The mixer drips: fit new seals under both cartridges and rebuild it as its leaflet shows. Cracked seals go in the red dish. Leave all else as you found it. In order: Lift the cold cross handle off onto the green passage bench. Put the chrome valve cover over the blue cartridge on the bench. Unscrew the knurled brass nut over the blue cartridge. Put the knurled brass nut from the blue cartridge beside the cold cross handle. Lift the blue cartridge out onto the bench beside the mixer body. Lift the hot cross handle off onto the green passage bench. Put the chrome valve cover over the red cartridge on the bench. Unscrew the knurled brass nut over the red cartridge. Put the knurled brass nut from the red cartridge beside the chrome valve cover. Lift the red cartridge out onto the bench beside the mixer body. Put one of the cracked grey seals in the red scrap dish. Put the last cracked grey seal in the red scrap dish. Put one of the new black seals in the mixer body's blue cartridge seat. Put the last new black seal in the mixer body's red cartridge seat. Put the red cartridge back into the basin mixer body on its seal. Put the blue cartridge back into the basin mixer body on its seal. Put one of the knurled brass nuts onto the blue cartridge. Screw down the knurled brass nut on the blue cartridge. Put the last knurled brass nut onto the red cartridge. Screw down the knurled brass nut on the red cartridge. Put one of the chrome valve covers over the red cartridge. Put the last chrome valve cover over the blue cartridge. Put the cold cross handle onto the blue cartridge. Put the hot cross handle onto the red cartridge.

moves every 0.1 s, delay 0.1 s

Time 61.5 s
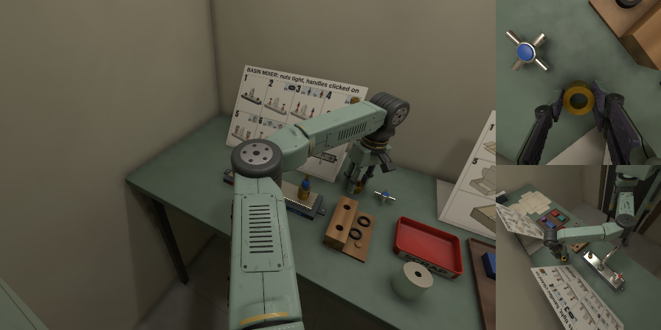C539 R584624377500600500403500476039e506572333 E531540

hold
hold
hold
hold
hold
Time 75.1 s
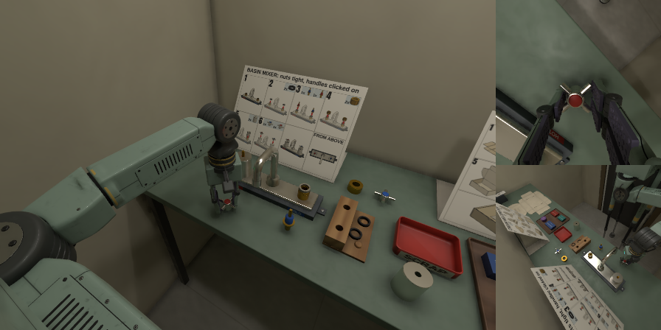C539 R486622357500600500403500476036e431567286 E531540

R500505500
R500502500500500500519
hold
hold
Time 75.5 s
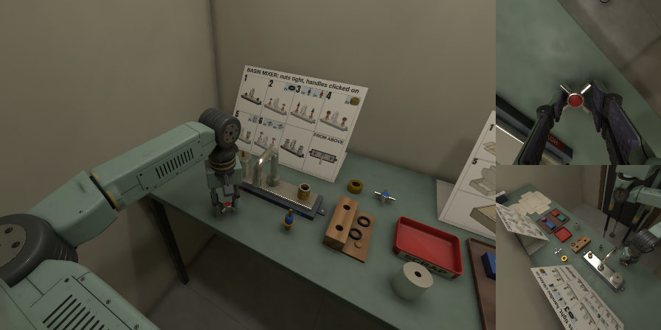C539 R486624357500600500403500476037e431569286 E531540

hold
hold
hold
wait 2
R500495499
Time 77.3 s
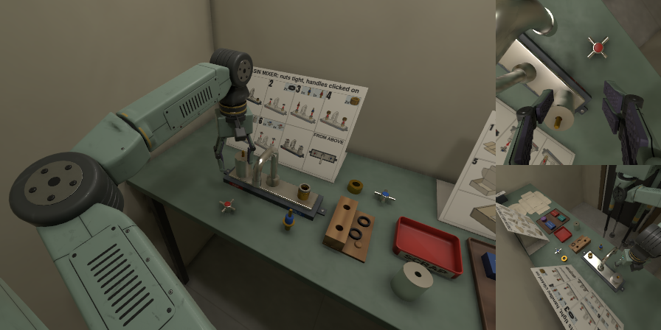C539 R493599377500600499403500476069e445556301 E531540

R510495529
R507496521
R505497514
R502499507
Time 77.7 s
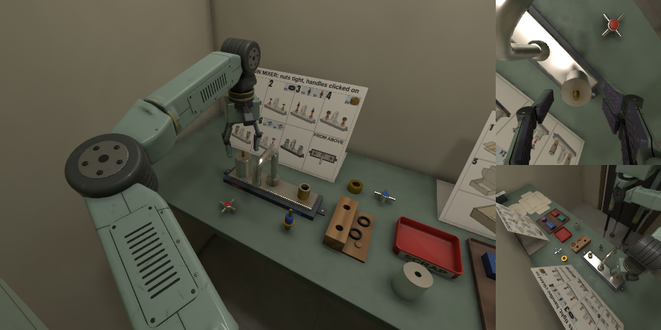C539 R497597388500600499403500476069e455555311 E531540

hold
hold
hold
R500506500
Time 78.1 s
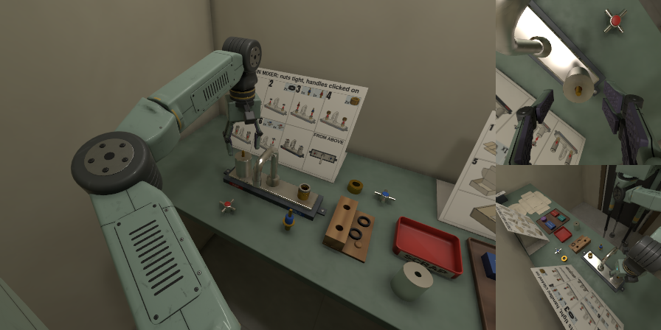C539 R498597389500600500403500476069e456555312 E531540

R500512500
R500520500
R500524500
R500523500
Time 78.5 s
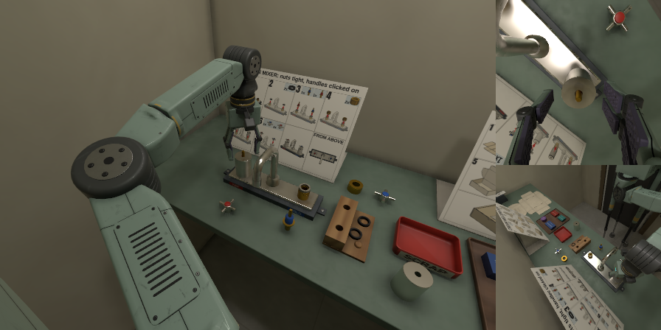C539 R498602389500600500403500476069e455557312 E531540

R500516500
R500508500
hold
hold
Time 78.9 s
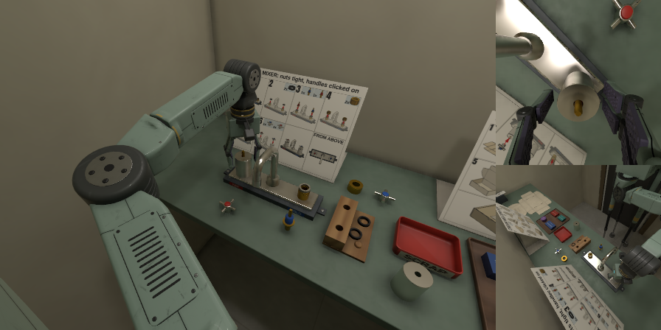C539 R498608389500600500403500476069e454561312 E531540

R500500500500500500467
hold
hold
hold
hold
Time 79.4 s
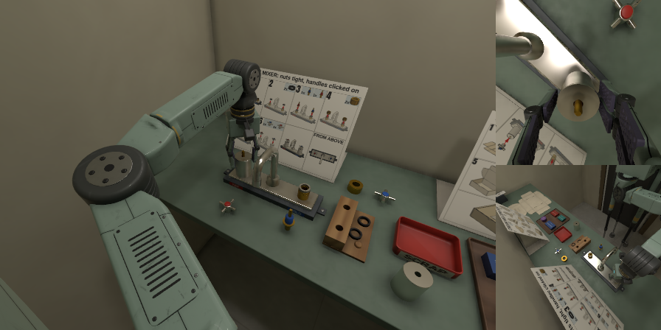C539 R498608389500600500403500476053e454561312 E531540

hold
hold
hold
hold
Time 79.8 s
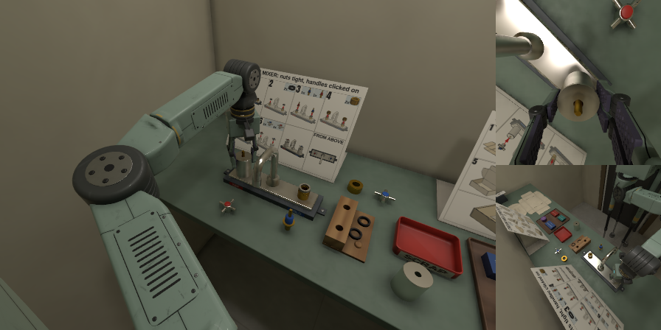C539 R498608389500600500403500476049e454561312 E531540

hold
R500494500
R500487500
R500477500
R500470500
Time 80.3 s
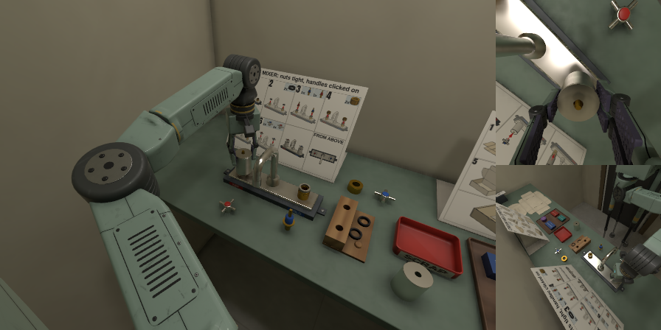C539 R498605389500600500403500476049e454560312 E531540

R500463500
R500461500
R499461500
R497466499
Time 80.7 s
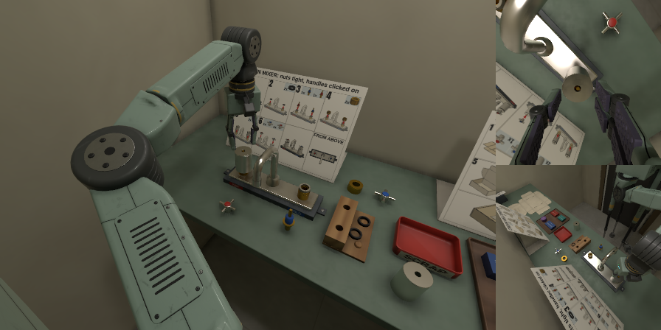C539 R498589389500600500403500476045e457553312 E531540

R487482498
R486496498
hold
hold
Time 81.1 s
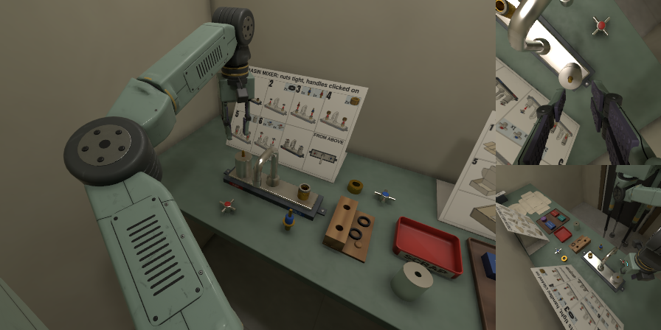C539 R494583389500600500403500476036e458549310 E531540

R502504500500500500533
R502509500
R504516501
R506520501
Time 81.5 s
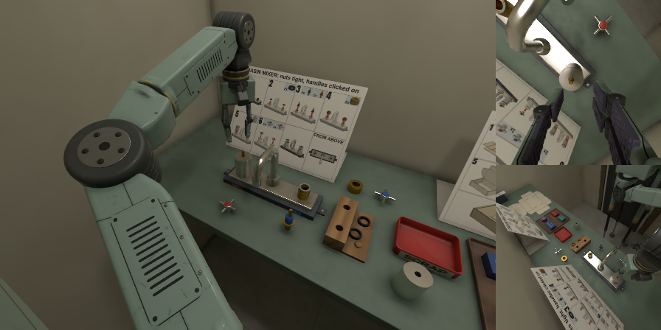C539 R494585389500600500403500476045e458550310 E531540

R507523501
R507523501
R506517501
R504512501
